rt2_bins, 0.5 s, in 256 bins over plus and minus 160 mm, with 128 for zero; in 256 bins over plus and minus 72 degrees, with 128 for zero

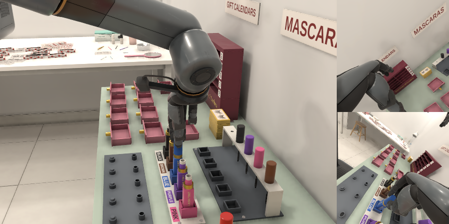R 541 -279 111, -2 -1 -100, 7 100 -1, 10, tips 17 33 123, 25 59 125, 6 59 124, -14 42 56. L 543 113 391, 0 0 -100, -100 0 0, 96, tips 17 13 122, 29 -106 123, 6 -107 125, -18 -107 121. Base. Camera 442 -925 448, 11 91 -39, 99 -12 0

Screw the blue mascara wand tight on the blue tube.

0 128 129 128 128 128 65 255 128 128 128 128 128 128 128 128 128 128 128 128 128 128 128 128 128 128 0 128 128 128 128 128 128 128 128 128 128 128 128 128 128 128
